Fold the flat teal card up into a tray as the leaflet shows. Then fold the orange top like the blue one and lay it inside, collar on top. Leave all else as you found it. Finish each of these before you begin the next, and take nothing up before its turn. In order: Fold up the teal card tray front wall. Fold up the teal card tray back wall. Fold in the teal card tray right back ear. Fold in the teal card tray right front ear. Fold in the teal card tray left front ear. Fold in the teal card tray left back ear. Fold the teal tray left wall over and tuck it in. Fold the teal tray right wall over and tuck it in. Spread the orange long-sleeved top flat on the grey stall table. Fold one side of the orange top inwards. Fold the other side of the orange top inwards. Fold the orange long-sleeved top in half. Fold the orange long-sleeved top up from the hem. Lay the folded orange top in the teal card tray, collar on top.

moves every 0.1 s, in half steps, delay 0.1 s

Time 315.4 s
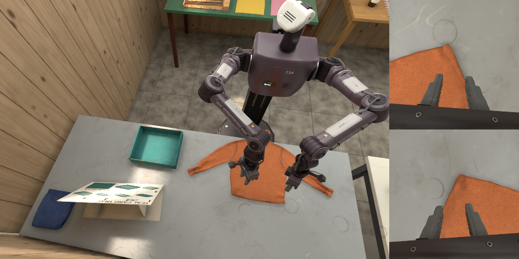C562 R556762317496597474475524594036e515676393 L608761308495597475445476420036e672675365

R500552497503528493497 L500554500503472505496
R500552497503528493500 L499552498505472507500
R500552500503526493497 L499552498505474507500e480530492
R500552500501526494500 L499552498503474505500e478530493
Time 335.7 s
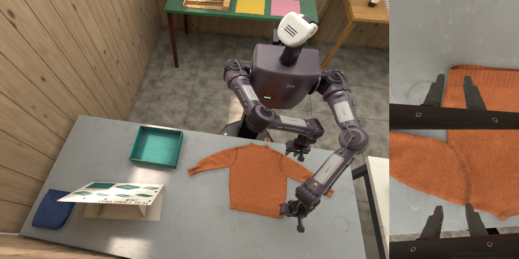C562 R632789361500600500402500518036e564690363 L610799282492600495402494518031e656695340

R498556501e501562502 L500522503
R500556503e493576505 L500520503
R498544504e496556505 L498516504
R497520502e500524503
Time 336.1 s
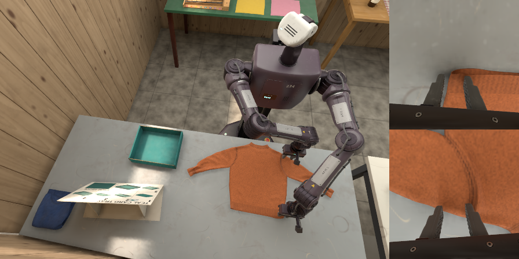C562 R632802361500600500402500517036e564705364 L610804282492600495402494518031e654699340

hold
hold
hold
R494502502500500500490 L495502503500500500492
R490502503500500500490 L492502503500500500484
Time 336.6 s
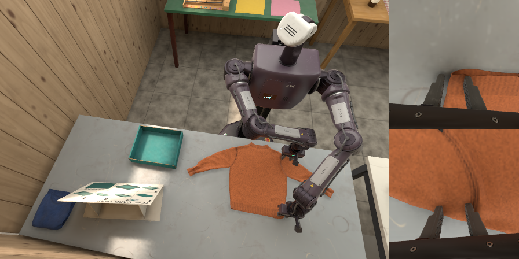C562 R632805361500600500402500517036e564708364 L610805282493600495402494518031e654700340

R487502502500500500490 L489502505
R487502502500500500490 L486500505498500501478
R488502504500500500490 L486500505
R488502504500500500490 L493502505500500500495
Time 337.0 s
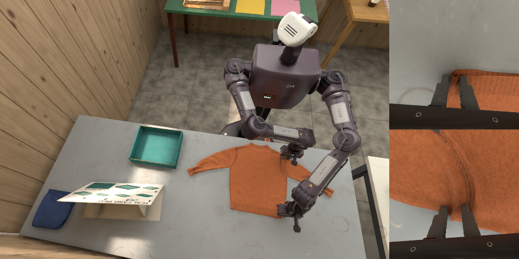C562 R630805361500600500401500517022e562708364 L608805282493600494402494518010e653700340

R488502504500500500492 L493502505
R488502504500500500494 L493502505
hold
hold
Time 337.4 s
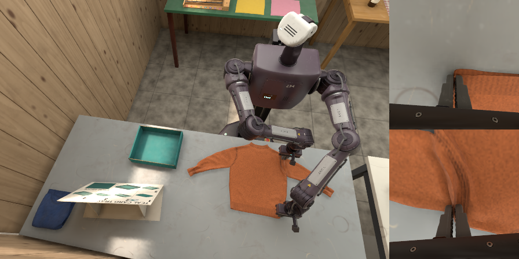C562 R628805362500600500401500517004e560708363 L607805282493600494402494518003e652700340

L498502504
hold
hold
R494488502 L498496504498498497500
R491476504 L497490502494498492500
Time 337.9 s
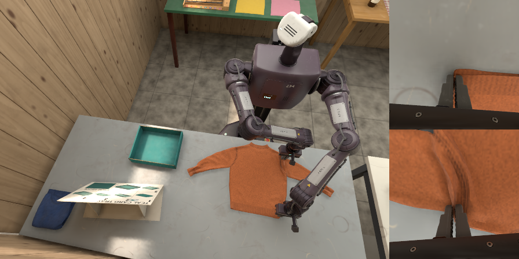C562 R628804362500600500401500517004e560708363 L607805282493600494402494518003e652700340

R489470505 L495484503493500490500
R487472506 L495482503493500490500
R486476508499500498500 L493484505493500490500
R483478507499500496500 L492486503493500490500
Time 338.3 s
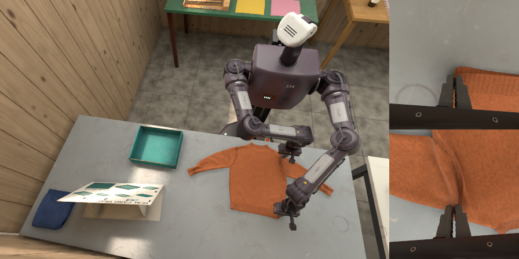C562 R625799362500600500401500517004e557705362 L606802282500599489402502517003e650698340

R476480507500500493500 L490488503491500491500
R471484508500500493500 L486488505491498491500
R467486509500500493500 L485490506492498489500
R465488510499500491500 L483490504492500489500
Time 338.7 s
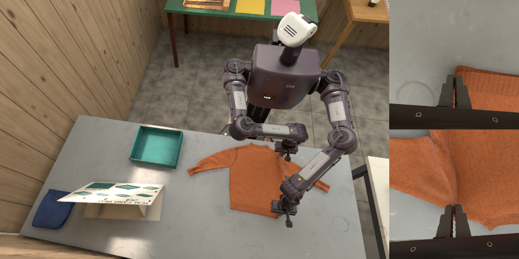C562 R620795364505600499402505517004e548703361 L604800282507598483402510516003e646696341

R465494510497500492500 L482494506490500490500
R465500510498500494500 L483496507489500488500
R467506509500500493500 L483500507490500490500
R466510507500500493500 L482502506490498490500
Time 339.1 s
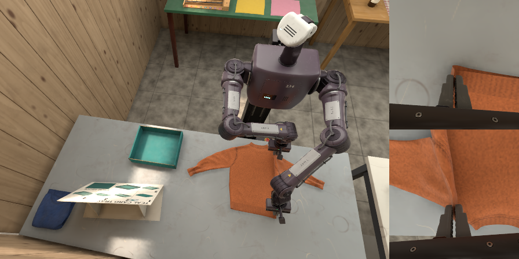C562 R612794365511599498402511517004e537703362 L600799283515596476403519515003e639696342

R469512508500500493500 L483504504490500490500e464526511
R474512509499500491500 L486504505491500491500e471526511
R480516507498500494500 L492504506493500493500
R483518504499500496500 L493506505493500490500
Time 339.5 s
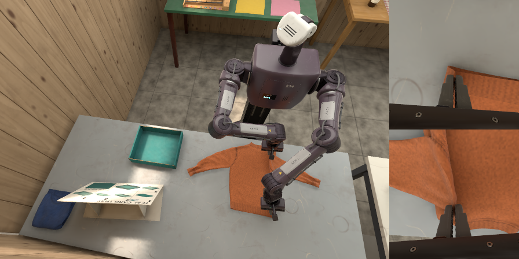C562 R606797366517599497403517517004e526705364 L596800284522593470405527513003e633699344

R488520504499500496500 L495506503493498490500
R488522504498500494500 L495506503494498492500
R494514502 L500502503495500496500
hold
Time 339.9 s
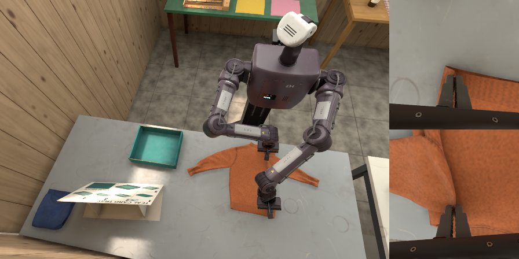C562 R603802367521598497404521517004e520708367 L594802284528590466406534511003e626703347

R501500502 L504498502500500500500
hold
hold
R495498503 L496498505e495514503
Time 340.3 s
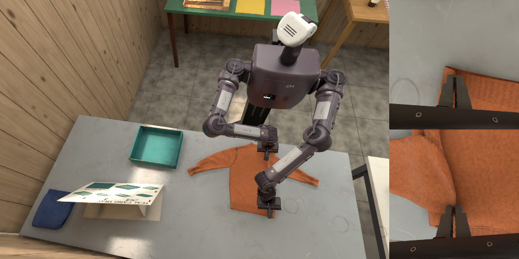C562 R603802367521598497404521517004e519708367 L595802284528590466407534511003e626703347

R491498504 L492498506e492518506
R488500504 L489500505e490522510
R488500504500500500510 L489500505500500500511
R490498503 L492498506
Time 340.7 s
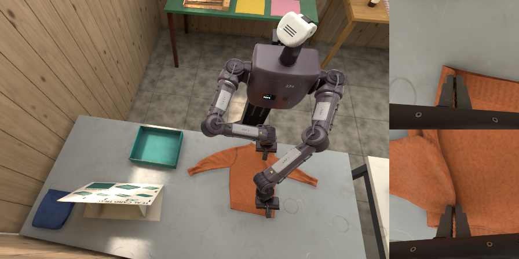C562 R601802367521598497404521517004e518708367 L592802284528590466406534511003e626705347

R492496503500500500518 L493494505500500500519
R492494503 L493492505501500504500
R491492504498500501510 L489492505501502509520
R482488506501500504500 L482488506501502512500
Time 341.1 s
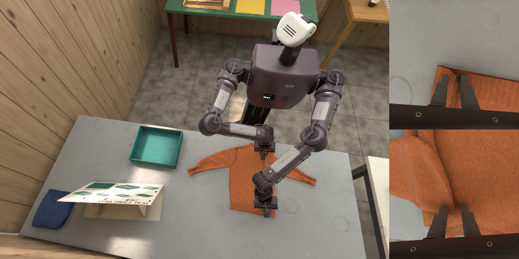C562 R598801368521598496404521517024e515708368 L590801285526591467406532512024e624705348

R473482507501500509500 L473484507502502516500
R470470506501500509500 L469472508504502519500
R473462507501500509500 L470464509505504521500
R483474504 L483474507
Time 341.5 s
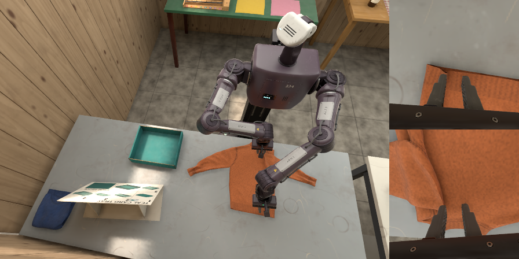C562 R592796368516599497403516517024e513704369 L583796286514594468403519514024e629701345

R497492502501500502503 L498490504501500504500
hold
R501500502
hold
